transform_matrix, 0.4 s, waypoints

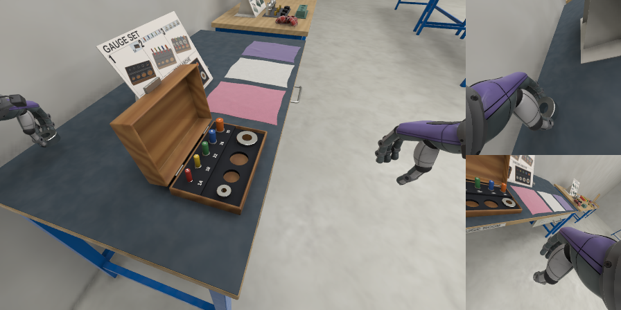R 456 -325 963, 0 0 -100, 99 17 0, 41, tips 15 19 125, 21 75 125, 4 74 126, -12 75 122. L 629 527 901, 0 0 -100, -95 -30 0, 46, tips 15 -17 124, 21 -77 125, 4 -77 125, -12 -70 122. Base. Head 0 46. Camera 176 0 1288, 70 0 -72, 0 -100 0
right matrix: -0.168 0.986 0.002 0.456 0.986 0.168 -0.003 -0.325 -0.003 0.001 -1.000 0.963; gripper: 0.041; thumb: 0.015 0.019 0.125; index: 0.021 0.075 0.125; middle: 0.004 0.074 0.126; ring: -0.012 0.075 0.122
left matrix: 0.302 -0.953 0.003 0.629 -0.953 -0.302 0.001 0.527 0.000 -0.003 -1.000 0.901; gripper: 0.046; thumb: 0.015 -0.017 0.124; index: 0.021 -0.077 0.125; middle: 0.004 -0.077 0.125; ring: -0.012 -0.070 0.122
base: 0.000 0.000 0.000
head: 0.001 0.799

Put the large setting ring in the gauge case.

right matrix: -0.168 0.986 0.002 0.456 0.986 0.168 -0.003 -0.324 -0.003 0.002 -1.000 0.964
left matrix: 0.332 -0.943 0.000 0.619 -0.943 -0.332 0.001 0.422 -0.001 0.000 -1.000 1.005; gripper: 0.031; thumb: 0.016 -0.046 0.117; index: 0.021 -0.060 0.121; middle: 0.004 -0.066 0.122
head: 0.001 0.797
